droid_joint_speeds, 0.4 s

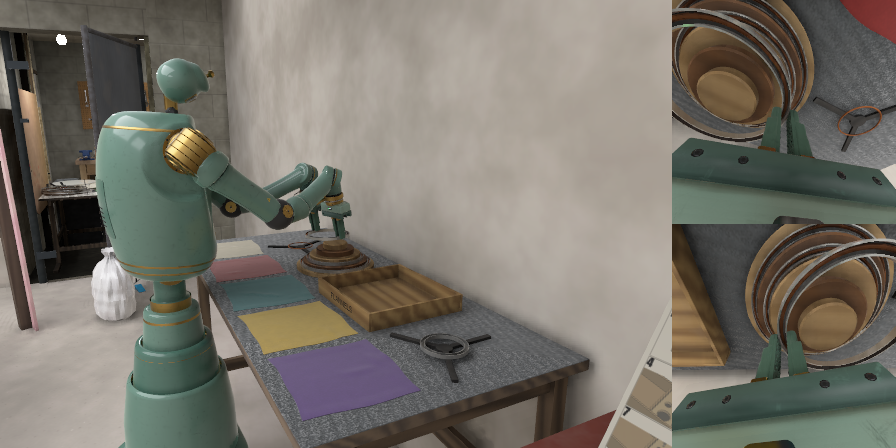R joints 52 -3 -29 68 60 -126 63, 580 -74 139, 18 2 -98, -18 98 -2, 10. L joints 43 -13 -15 77 44 -136 80, 555 77 140, 19 4 -98, -19 98 0, 9. Torso joints 381. Base. Camera -194 -1496 540, 46 86 -22, 88 -47 -1

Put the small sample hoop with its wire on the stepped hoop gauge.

[0.04, 0.00, -0.02, -0.10, -0.02, 0.07, -0.08, 1.00, 0.04, 0.02, -0.02, -0.08, -0.02, 0.09, -0.01, 1.00, 0.000, 0.000, 0.001, 0.000]
